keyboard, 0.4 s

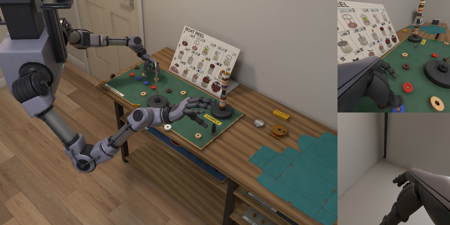R 129 874 991, 92 18 -35, 17 -98 -8, 96, tips 15 -12 123, 26 105 124, 5 106 125, -16 106 122, -40 102 103. L -120 1297 1826, -2 85 -53, -99 -8 -9, 29, tips 15 -16 125, 23 -77 126, 5 -43 74, -11 -40 66, -27 -38 59. Base. Camera 1369, -1 66 75, 100 1 0

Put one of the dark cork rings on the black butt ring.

L> a48 f4 w79 k1 q9
